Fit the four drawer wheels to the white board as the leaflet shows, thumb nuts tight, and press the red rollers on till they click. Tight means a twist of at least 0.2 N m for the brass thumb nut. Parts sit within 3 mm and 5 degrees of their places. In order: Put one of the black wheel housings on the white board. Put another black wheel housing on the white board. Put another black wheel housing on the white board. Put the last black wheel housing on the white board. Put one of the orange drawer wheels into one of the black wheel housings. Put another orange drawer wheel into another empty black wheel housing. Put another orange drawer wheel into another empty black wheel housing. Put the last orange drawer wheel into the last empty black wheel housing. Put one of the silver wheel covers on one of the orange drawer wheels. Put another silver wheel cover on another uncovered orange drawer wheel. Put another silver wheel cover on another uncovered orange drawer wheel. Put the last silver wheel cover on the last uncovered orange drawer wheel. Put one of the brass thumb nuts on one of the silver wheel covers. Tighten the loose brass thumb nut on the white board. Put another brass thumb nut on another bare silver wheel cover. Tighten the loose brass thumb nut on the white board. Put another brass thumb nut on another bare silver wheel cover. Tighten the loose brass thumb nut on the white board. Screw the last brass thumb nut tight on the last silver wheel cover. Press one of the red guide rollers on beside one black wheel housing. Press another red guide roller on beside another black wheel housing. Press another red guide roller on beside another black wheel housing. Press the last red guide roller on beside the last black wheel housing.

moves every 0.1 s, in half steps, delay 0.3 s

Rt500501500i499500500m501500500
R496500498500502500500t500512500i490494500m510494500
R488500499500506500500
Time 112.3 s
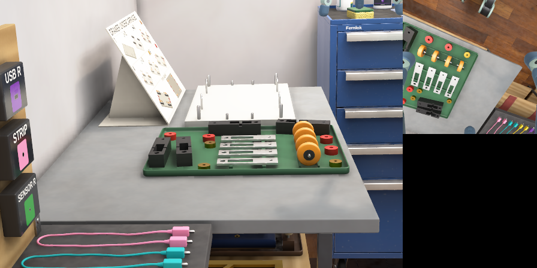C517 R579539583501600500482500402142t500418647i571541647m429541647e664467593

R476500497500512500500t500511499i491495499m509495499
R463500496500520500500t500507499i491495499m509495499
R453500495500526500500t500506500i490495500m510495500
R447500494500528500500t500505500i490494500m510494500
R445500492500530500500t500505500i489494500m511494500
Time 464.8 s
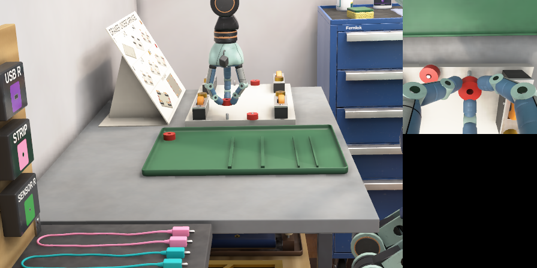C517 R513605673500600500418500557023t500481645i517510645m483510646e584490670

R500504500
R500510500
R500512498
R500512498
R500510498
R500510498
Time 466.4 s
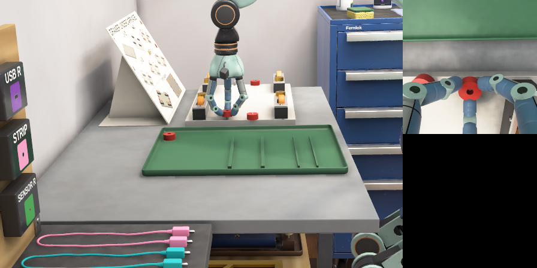C517 R513612673500600500418500557023t500481645i517510645m483510646e580493670

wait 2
R500502500t500517491i478489487m523487485
Rt500523487i471485480m530483478
R500506500i471484479
R500512500t500523487m530482478
R500516500i471485480
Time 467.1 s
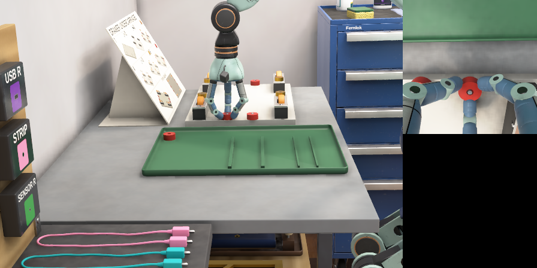C517 R514614673500600500418500557023t500481645i516510645m483510645e580494670

R500522500
R500526500m530483478
R500526500i472483480m530483479
R500528500
R500526500
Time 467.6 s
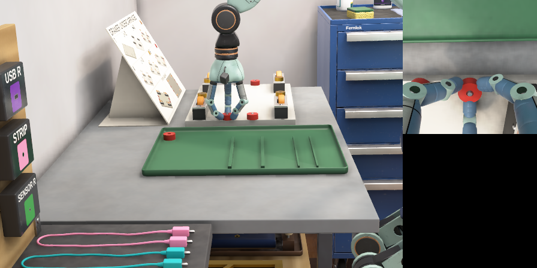C517 R513615673499600500418499557021t500482644i516509644m483510645e579495670

R500520500
R500512500
R500506500
R500502500
R500500500
R500498500
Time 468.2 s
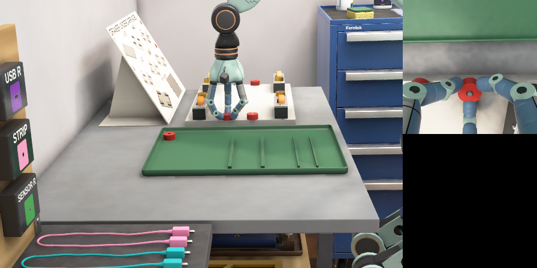C517 R513615673500600500418500558021t500482644i516509644m483510644e579495670

hold
hold
R502498500
R500496500
hold
hold
R500500500
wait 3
Rt500520489i475486483m526485483
Rt500509496i489494494m512493494
Rt500499500i501500500m499500500
Rt500497500i502501500m498501500
Ri502501500m498501500
hold
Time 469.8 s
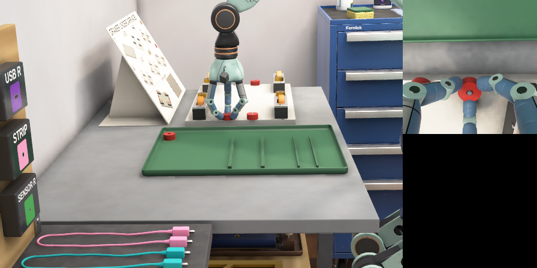C517 R513614673500600500418500558023t500481645i516509645m482510645e579495670

hold
R500490500
R500478500
R500462500
R500450498t500498501i502501501m499501501
R491444493500496498500t500497501i503502501m498502501
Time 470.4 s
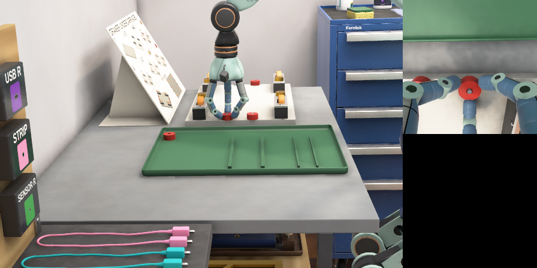C517 R513613673500600500418500557028t500478645i519510645m480511645e580494670

R478448484500490498500t500496501i503502501
R458464466500482500500t500497501i503502501m498501501
R438480450500472500500
R421500438500466500500
R414518433500462500500
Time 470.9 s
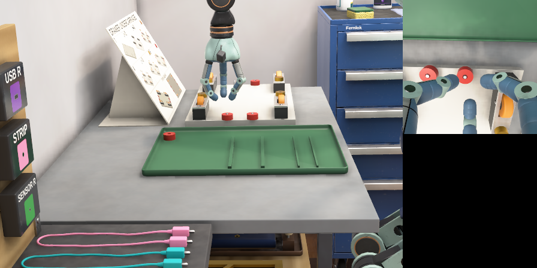C517 R510600670500600500415500553034t500475646i521512646m479513646e584490669

R412532429500462500500
R412542431500464502500
R428546443500470502500
R443546454498476502500
R465532474498486502500
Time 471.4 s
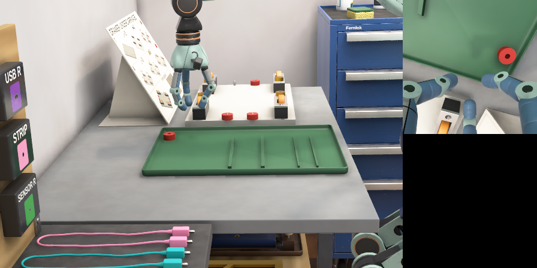C517 R488603653501600500403501523036t500474646i523513646m477513647e570506662

R485518488
R496506496500498502500
hold
hold
R500504500
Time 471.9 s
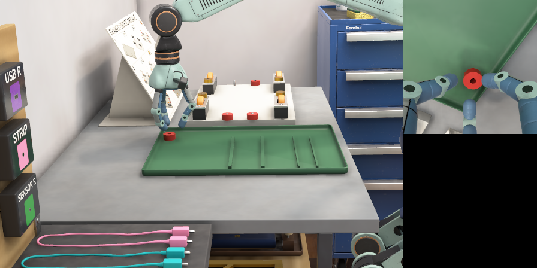C517 R477612644501600500400501508036t500474646i523513646m477513647e560524656

R498510500
R498516498
R498520496
R500520496
R500518500
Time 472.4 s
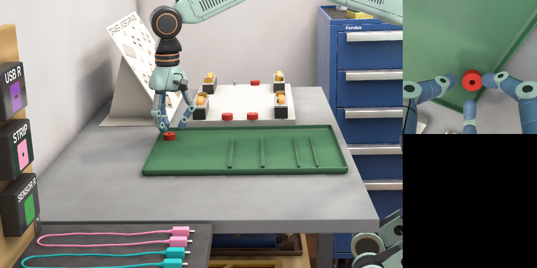C517 R477613644500600500400500508036t500474646i523513646m477513647e560525656

R500512500
R500506500
R500502500
hold
Rt500505500i496498500m505497500
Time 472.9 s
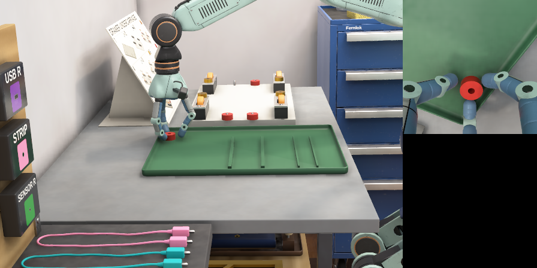C517 R477617644500600500400500508036t500474646i523513646m477513647e559527656

hold
Rt500505500i496498500m505497500
Rt500504500i496498500m504498500
Rt500502499i497498499m504498498
Rt500505497i492496496m508496495
Rt500509495i487493493m513493492
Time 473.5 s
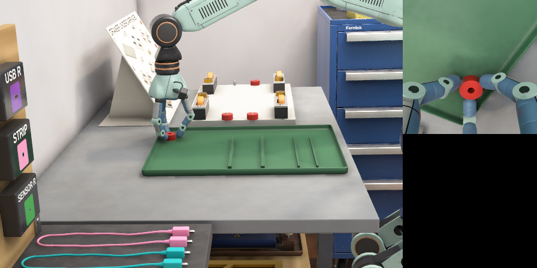C517 R477618644500600500400500508028t500478646i520511647m481510647e559527656

Rt500510496i486493493m514493493
Ri486493493
Rt500509496
Ri486492493
Ri485492492m514493493
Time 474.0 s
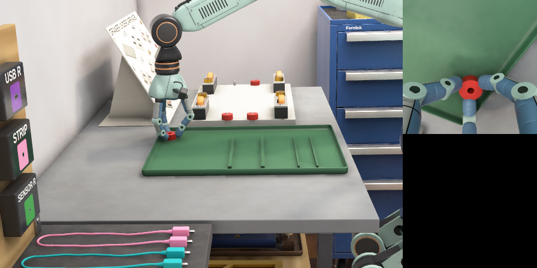C517 R477618644500600500400500508023t500481645i518510646m483509645e559527656

Rt500510496
R500498500
R500490500
R500478502
R506464515500492500500
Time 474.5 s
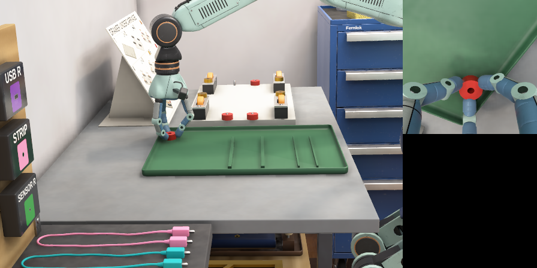C517 R477618644500600500400500508023t500481645i518510646m484509646e559527656

R512452537500482500500
R523450566500470500500
R532450593500458500500
R538452615500450500500
R541456622502444500500
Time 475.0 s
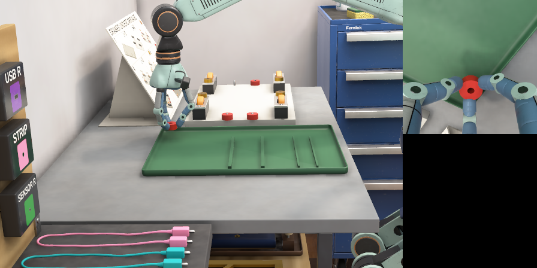C517 R478610648500600500400500501023t500481646i518510646m484509646e561522658

R543470626502442498500
R543486626502444498500
R542496630502444500500
R541498626502444500500
R543500624502444500500
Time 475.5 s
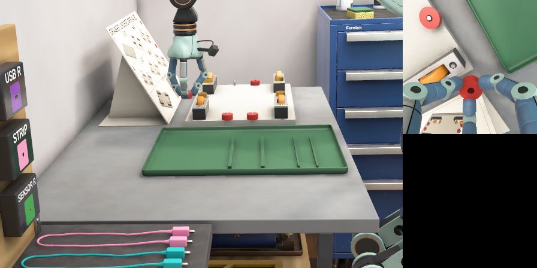C517 R489599677500600499410499456023t500481646i518510646m484509646e570506672

R544500628502444498500
R542500628502444498500
R544502628502444500500
R543500626502444500500
R543500626502444500500
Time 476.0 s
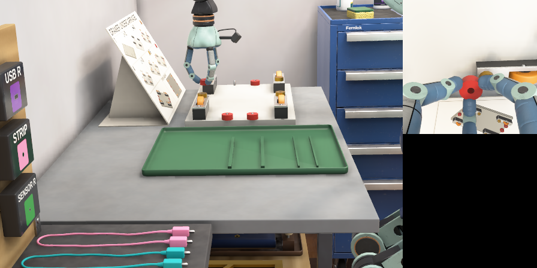C517 R500598712500600499444499417023t500481646i518510646m484509646e576501686

R544502628502442500500
R543500626502442500500
R541500622502444500500
R541500618502446500500
R533502599502456500500
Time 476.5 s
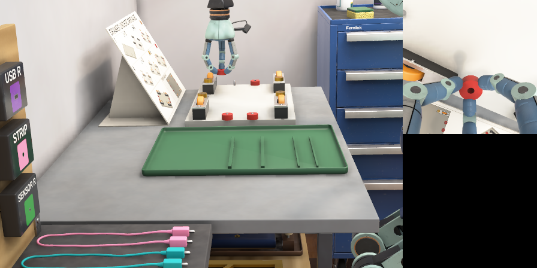C517 R512598747500600499494499400023t500481646i518510646m484509646e580505702

R524504576502466500500
R515526543502478500500
R506546517502490500500
R500536504
hold
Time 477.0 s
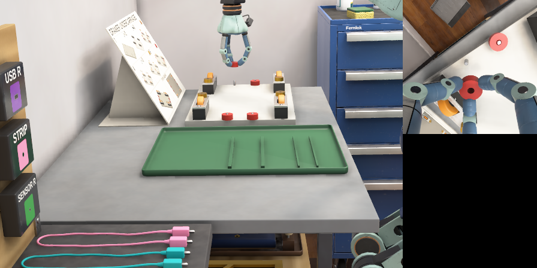C517 R522599775500600499537499407023t500481646i518510646m484509646e582515717

hold
hold
R500502500
R498508500
R498510498t500510495m514494494
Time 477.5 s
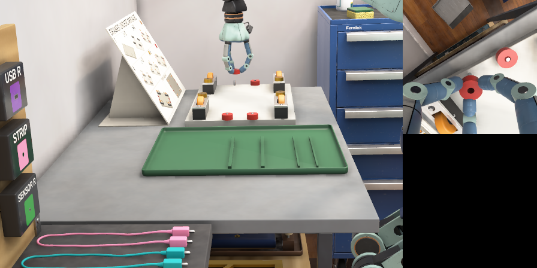C517 R523605778500600500541500409023t500481646i518510646m484509646e582518719

R498512498
R498512498
R498512498
R498510498
R498510500
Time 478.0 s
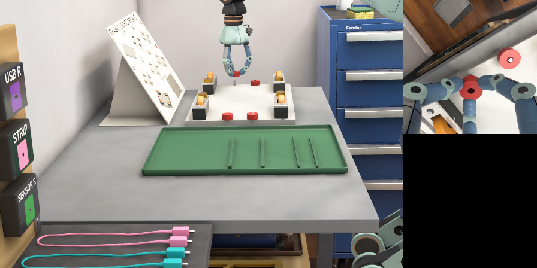C517 R522607777500600500541500409023t500482645i518510646m483509646e581518719

R500512500
R500512500
R500510500
R500510500
R500512500
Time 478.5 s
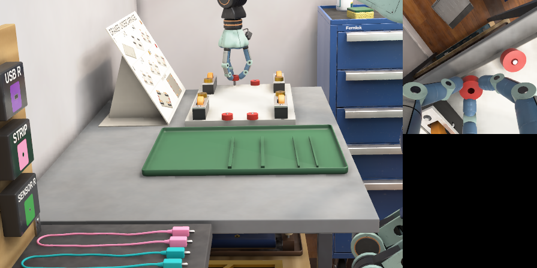C517 R522610777500600500541500409023t500482645i518510646m483509646e581520719

R500512500
R500512500i484491491
R500510500
hold
hold
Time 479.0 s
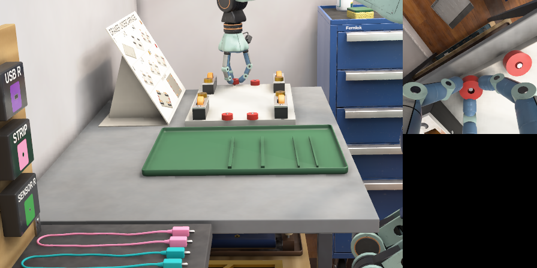C517 R522613777500600500541500409023t500482645i518510646m483509646e580521720

Rt500513494i481489489m518492491
R500504500t500521489i472484481m528486482
R500510500t500523487i469482478m530484479
R500516500i469482477
R500524500
R500534500
R500540500t500522487i470483479m530483478
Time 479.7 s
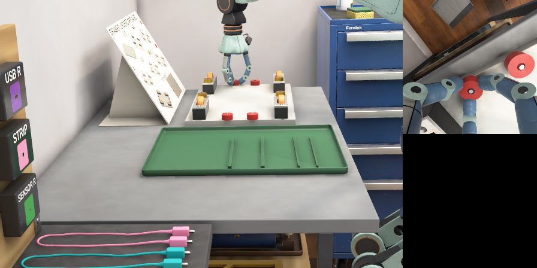C517 R522614777500600500541500409022t500482645i518510645m484509646e580522720

R502542500
R502544500
R502540502
R502530502
R502518502
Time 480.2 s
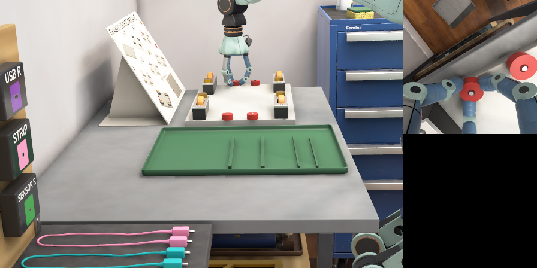C517 R522615777499600501541501409021t500483644i518510644m485508644e580523720

R502510502
R502502502
R502496502
R502494502
hold
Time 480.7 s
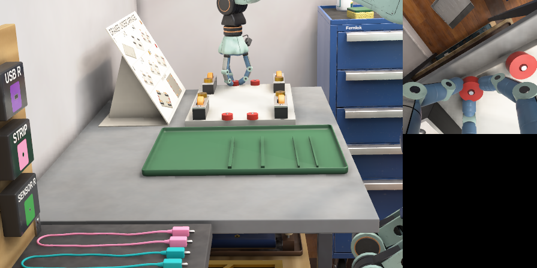C517 R522615777500600500541500409021t500482644i518510644m484508644e580522720

hold
R500500500
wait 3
Rt500514493i480489489m519490488
Rt500502499i496498499m504498499
Rt500498500i501501500m499501500
Rt500497500i502501500m498501500
hold
hold
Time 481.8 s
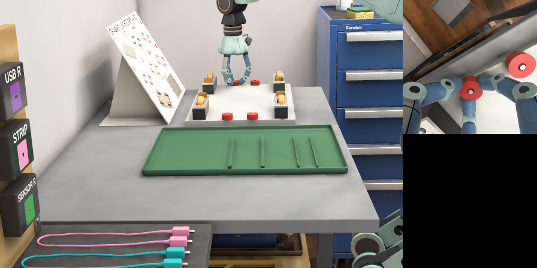C517 R522615777500600500541500409024t500481645i519510645m483508645e580522720

R500496500
R500484500
R500468500
R500452500m499501500
R511444491t500498501i501501501m497503501
R535440468t500497501i502501501m496503501
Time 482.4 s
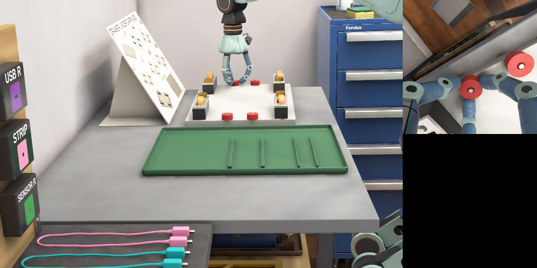C517 R522613777500600500541500409028t500478645i520511645m482509645e580521720

R561438445t500488501i509506501m489507501
R579438429t500486501i512507501m488508501
R575440432t500488501
R550440455
R522442480
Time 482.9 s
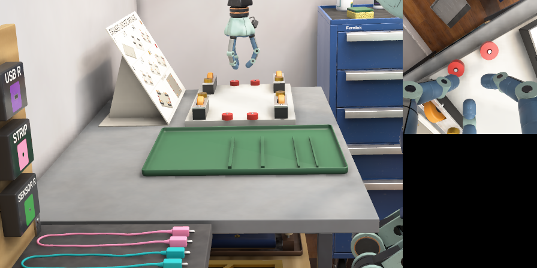C517 R529598771500600500541500409036t500474646i523513646m477512646e586505712

R508444495
R502452500
R500470500
R500488500
hold
